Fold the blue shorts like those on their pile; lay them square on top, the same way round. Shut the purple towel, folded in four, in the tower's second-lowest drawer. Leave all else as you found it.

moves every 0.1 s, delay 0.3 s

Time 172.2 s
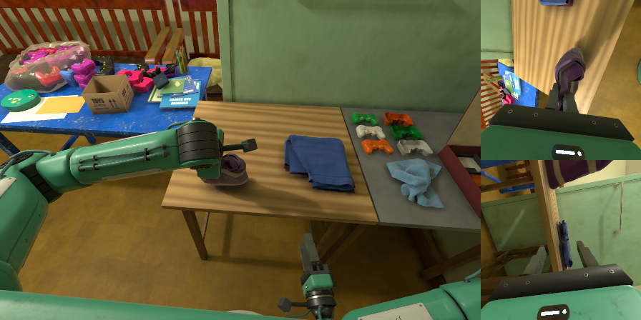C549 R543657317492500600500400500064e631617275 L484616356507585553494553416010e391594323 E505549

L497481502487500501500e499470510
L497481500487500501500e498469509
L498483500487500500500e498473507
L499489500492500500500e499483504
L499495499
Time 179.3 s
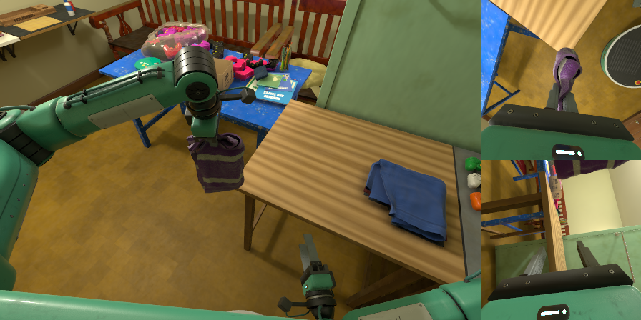C549 R543657317492500600500400500064e631617275 L483603358505597524493525403010e392576329 E505549

B493499574
B493499577
B493499578
B492499580
B492499582
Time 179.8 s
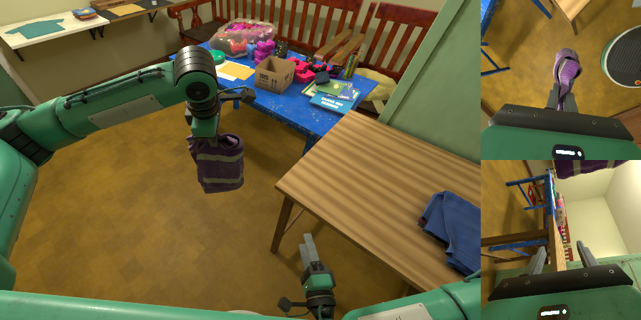C549 R543657317492500600500400500064e631617275 L483603358505597524493524403010e392576330 E505549

B492499584
B492499586
L499499499 B492499587
B492499588
B491499588
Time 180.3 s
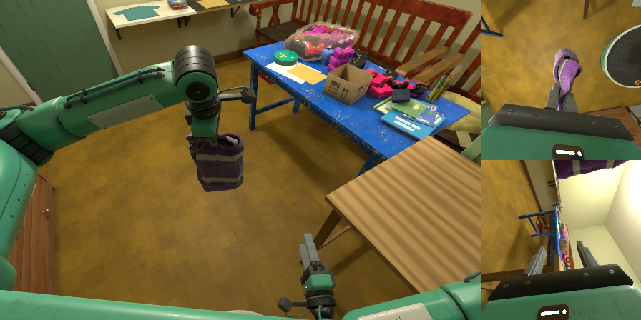C549 R543657317492500600500400500064e631618275 L483603358505597524493524403010e392576330 E505549

B491499589
B491499590
B492499591
B491499592
B491499592
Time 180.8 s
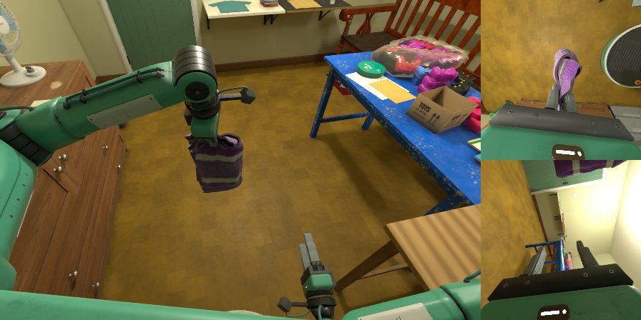C549 R543657317492500600500400500064e629618279 L483603358505597524493524403010e388576325 E505549

B491499592
B491499591
B491499591
B491499591
B492499590
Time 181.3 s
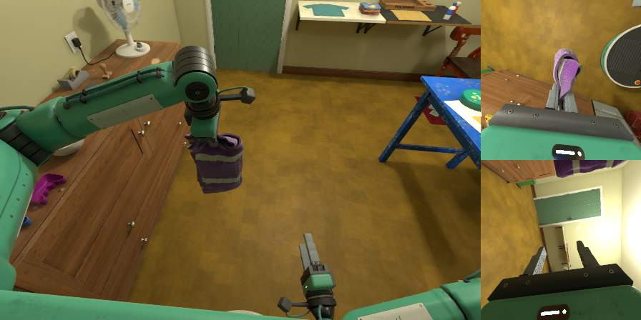C549 R543657317492500600500400500064e631618275 L483603358505597524493524403010e392576329 E505549

B492499589
B492499588
B491499588
B491499586
B491499585
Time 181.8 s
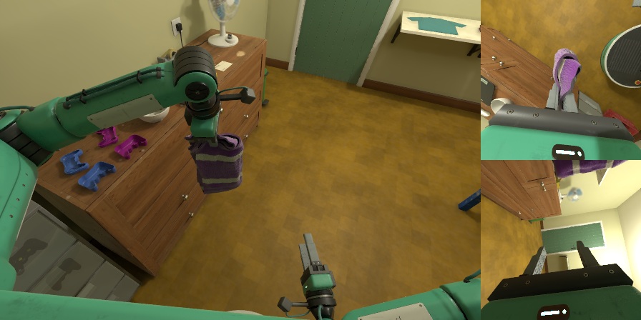C549 R543657317492500600500400500064e629618279 L483603358505597524493524403010e388576325 E505549

B492499583
B492499581
B493499579
B493499578
B493499576
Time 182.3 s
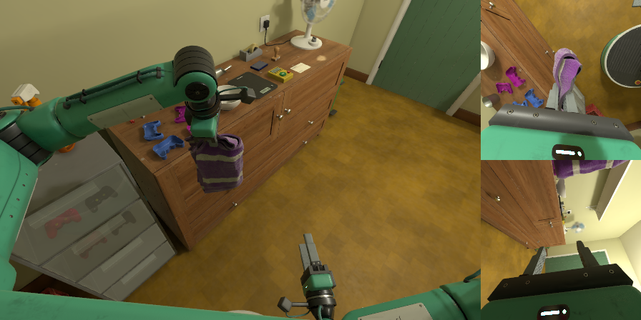C549 R543657317492500600500400500064e631618275 L483603358505597524493525403010e392576330 E505549

B492499573
B493499570
B493499568
B494499566
B494499563
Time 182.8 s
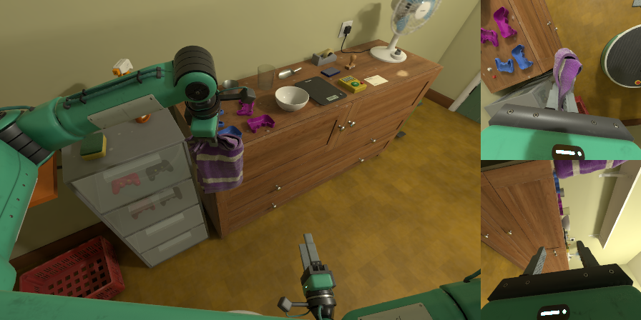C549 R543657317492500600500400500064e631617275 L483603358505597524493524403010e392576329 E505549

B495500559
B494500556
B495500554
B495499551
B496499547
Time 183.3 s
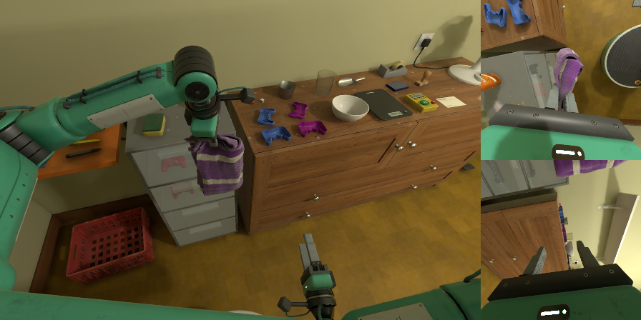C549 R543657317492500600500400500064e631618275 L483603358505597524493524403010e392576330 E505549

B495499543
B496500540
B496500537
B497500533
B497500529
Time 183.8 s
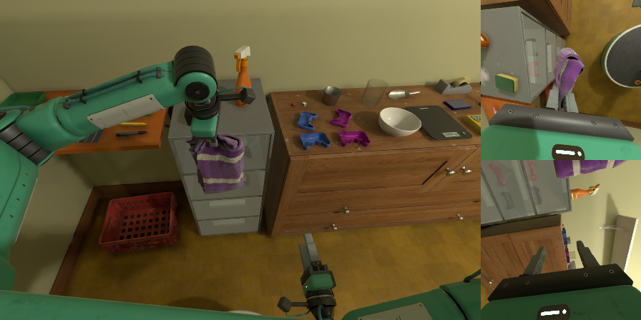C549 R543657317492500600500400500064e631618275 L483603358505597524493524403010e392576329 E505549

B498500525
B498500522
L500499499 B498500518
B499500514
B499500510
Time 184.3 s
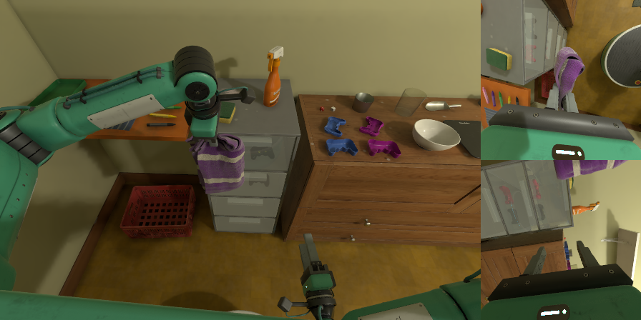C549 R543657317492500600500400500064e631618275 L483603358505597524493525403010e392576330 E505549

B499500507
hold
hold
hold
hold
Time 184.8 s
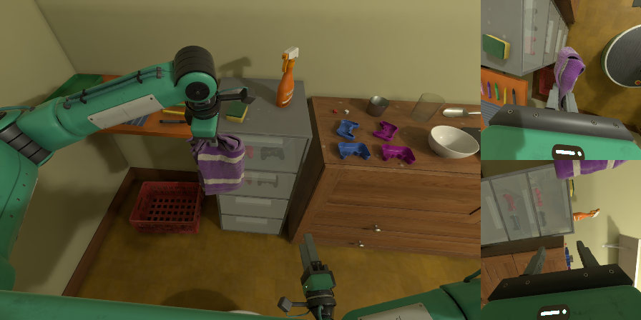C549 R543657317492500600500400500064e631618275 L483603358505597524493524403010e392576329 E505549

hold
E491490
E477474
E467462
E471467
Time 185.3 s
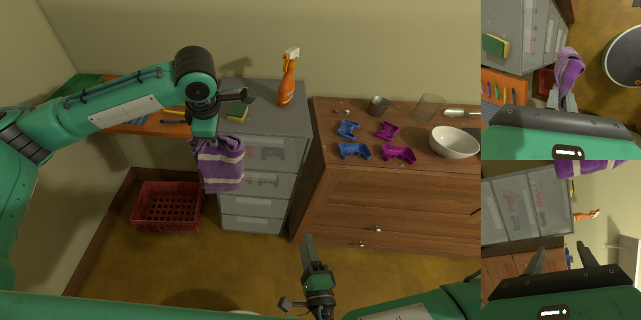C549 R543657317492500600500400500064e631617275 L483603358505597524493524403010e392576330 E505549

hold
hold
hold
hold
hold
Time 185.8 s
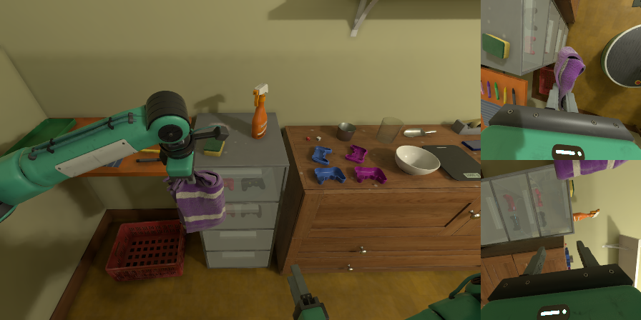C541 R533660320480500598500400500064e625620289 L468606354502597525505524403010e381578314 E498541

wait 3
R500501499 L500501499
R500504499e500505501 L500504499e500506500
R500508499e500509501 L500508499e500510500
R500512499e500513501 L500511499e500513500
R500514500e500515500 L500514499e500515500
R499518499e500519500 L500518499e500519500
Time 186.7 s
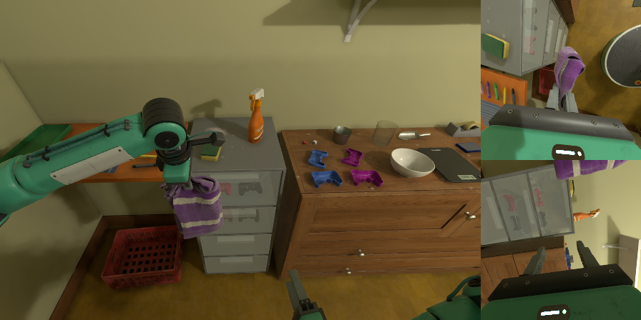C540 R532660320479500598500400500064e624620290 L467606354502597525506525403010e380578313 E497540

R500521499e500521500 L499520499e500522500
R500524499e499523500 L499523499e500524500
R500526499e499524500 L500526499e500526499
R499525499e499523500 L500525499e500525500
R500521499e500521500 L500521498e500523500
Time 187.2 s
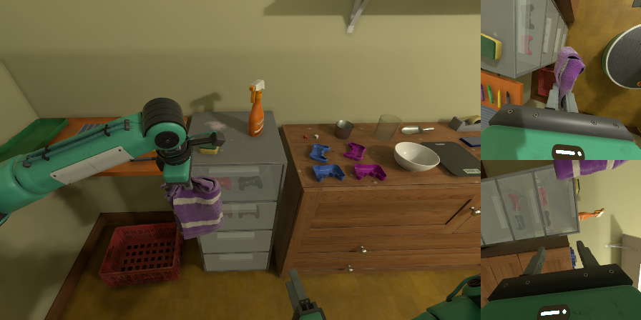C540 R532660320479500598500400500064e624621290 L467606354502597525506524403010e380580313 E497540

R500519500e500520501 L500519498e500521500
R500519499e500521501 L500519499e500521500
R500521499e500522501 L500520500e501522500
R500521499e500522500 L500521499e501523500
R500522500e500522500 L500522499e500523500
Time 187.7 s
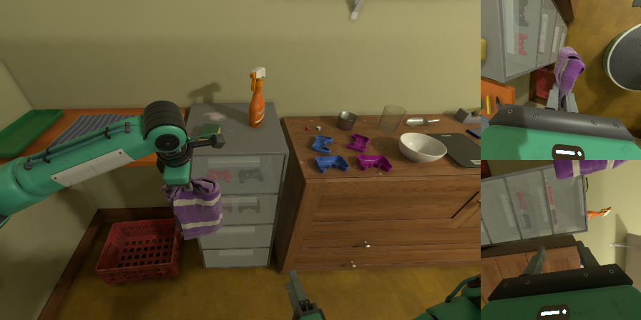C540 R532662320479500598500400500064e624621290 L467608353502597525506525403010e380579313 E497540

R500522499e500522500 L500522499e500523500
R500521499e500522501 L499520499e500522500
R499521499e500522501 L500521499e500523500
R499520500e500522501 L500520499e500522500
R500522499e500522500 L500521499e501523500
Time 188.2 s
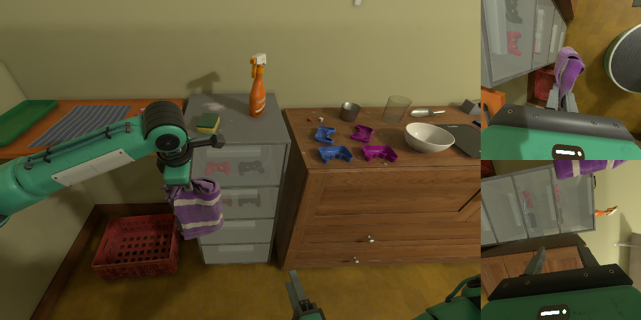C540 R532662320479500598500400500064e624622290 L467608354502597525506524403010e380580313 E497540

R500521499e500521500 L500520499e500522500
R500520499e500521500 L500520499e500522500
R500521500e500521501 L500521499e500522500
R500521500e500522501 L500521499e500523500
R500522499e500523500 L499522499e500523500
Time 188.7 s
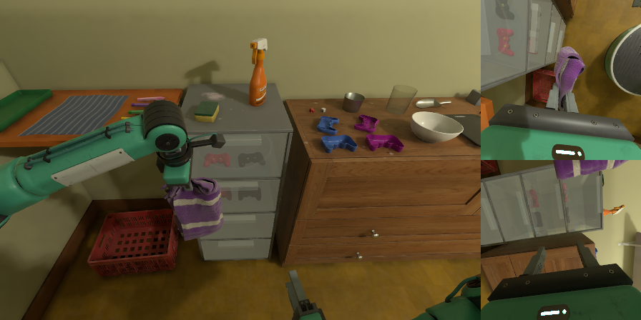C540 R532662320479500598500400500064e624621290 L467608354502597525506524403010e380579313 E497540

R500521499e500522500 L499521499e500523500
R500522499e500522500 L500521499e500523500
R500520500e500521501 L500520499e501522500
R500521499e500522501 L500521499e501522500
R500521499e500522500 L500521499e500523500
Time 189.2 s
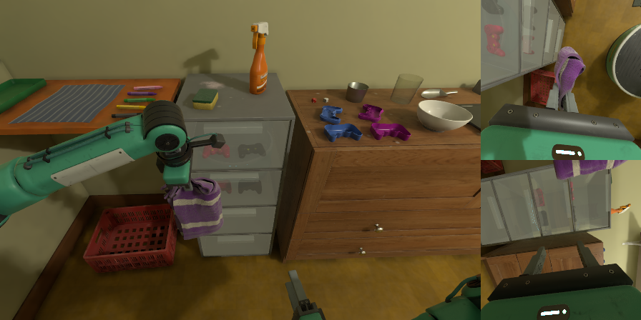C540 R532662320479500598500400500064e624621290 L467608354502597525506524403010e380579313 E497540

R499522499e499522500 L500522499e500523500
R500520500e500521500 L500519499e501521500
R500519500e500521501 L500519499e500521500
R500521499e500522501 L500520500e500522500
R500522499e499522500 L500522500e500523500
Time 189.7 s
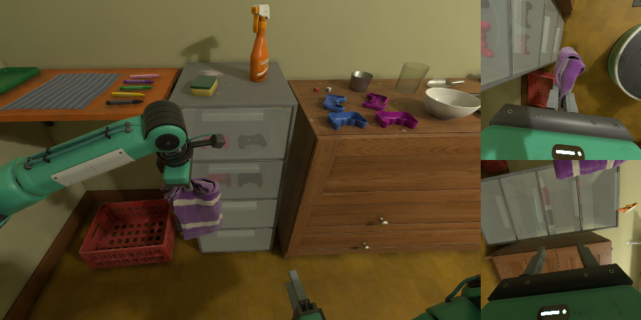C540 R532662320479500598500400500064e624621290 L467608354502597525506524403010e380579313 E497540

R500520499e500521500 L500520499e500522500
R500520500e500521500 L500520499e500522500
R500521500e500522500 L500520499e500522500
R500522500e500522500 L499521499e500523500
R500521499e500522501 L500521499e500523500
